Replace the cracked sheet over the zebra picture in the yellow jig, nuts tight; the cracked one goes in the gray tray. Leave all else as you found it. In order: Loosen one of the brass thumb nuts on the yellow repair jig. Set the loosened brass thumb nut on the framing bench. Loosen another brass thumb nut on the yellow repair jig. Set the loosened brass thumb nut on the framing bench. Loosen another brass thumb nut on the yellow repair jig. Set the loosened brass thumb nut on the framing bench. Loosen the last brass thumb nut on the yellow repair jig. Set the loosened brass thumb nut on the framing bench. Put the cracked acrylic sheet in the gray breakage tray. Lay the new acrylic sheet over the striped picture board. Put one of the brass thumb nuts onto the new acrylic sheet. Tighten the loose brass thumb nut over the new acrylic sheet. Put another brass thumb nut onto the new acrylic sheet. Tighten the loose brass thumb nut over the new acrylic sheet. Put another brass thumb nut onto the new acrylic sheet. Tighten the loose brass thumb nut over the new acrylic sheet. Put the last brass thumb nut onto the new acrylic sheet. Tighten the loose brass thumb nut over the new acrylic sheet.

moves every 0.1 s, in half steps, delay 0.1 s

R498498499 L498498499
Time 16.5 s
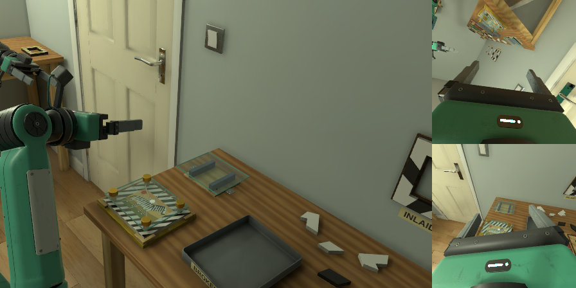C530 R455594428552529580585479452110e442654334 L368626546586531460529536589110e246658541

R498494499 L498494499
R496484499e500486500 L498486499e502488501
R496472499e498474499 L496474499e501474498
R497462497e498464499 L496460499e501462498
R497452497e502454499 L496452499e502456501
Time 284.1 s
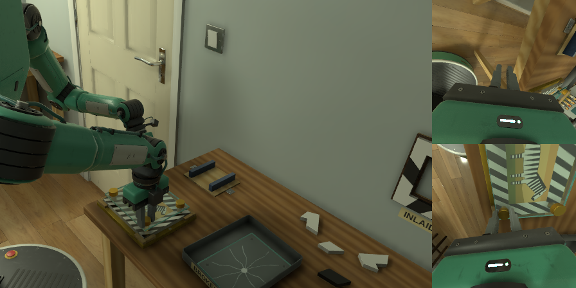C530 R468672437500600500564500577027e432572364 L458691525535586464561450439020e363658597

L497498500
hold
hold
R497488500
R496468498501500499500
R494448494502500493500e486466483
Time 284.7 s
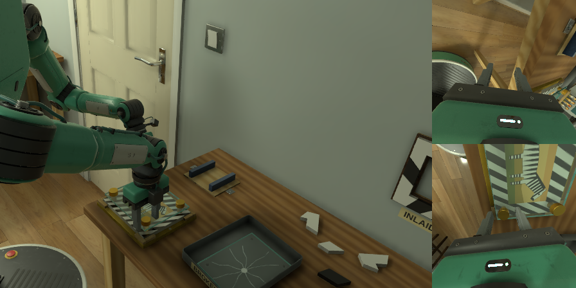C530 R468671437499600500565500576050e431571364 L458691525535586464561450439049e363658597

R490438487502500484500
R486430480502500473500
R481420471502500462500
R477416467504500455500
R475416468504500455500e435468438
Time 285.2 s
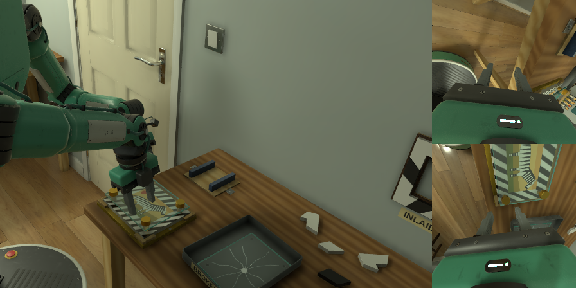C530 R466653433520598502563486576050e423560353 L458691525535586464561450439049e363658597

R481426474504500460500e445476453
R486446480502500470500
R492468488500500483500
R496486496
hold
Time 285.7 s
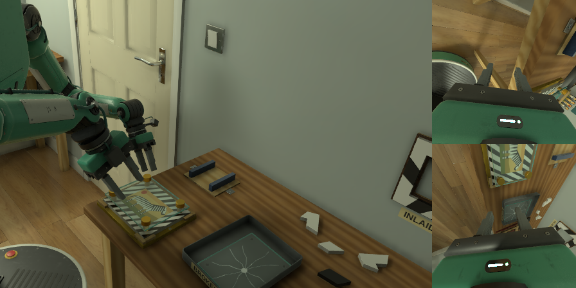C530 R461637427549587505555464575050e409555341 L458691525535586464561450439049e363658597

hold
hold
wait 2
L499500501
L497498503
L497498503
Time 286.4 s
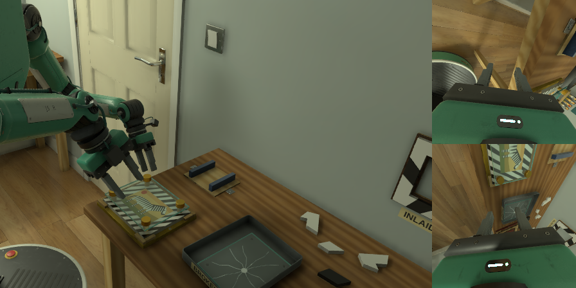C530 R461636427549587505555464575050e409555341 L458691525535586464561450439049e363658597

hold
hold
hold
hold
hold
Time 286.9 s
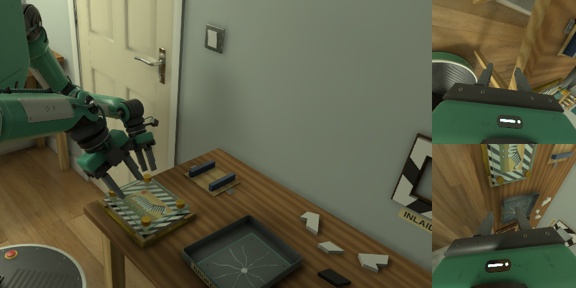C530 R461636427549587505555464575050e409555341 L458691525535586464561450439049e363658597

hold
hold
hold
hold
hold
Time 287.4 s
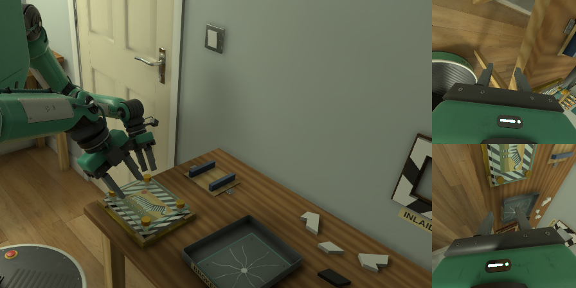C530 R461636427549587505555464575050e409555341 L458691525535586464561450439049e363658597

done
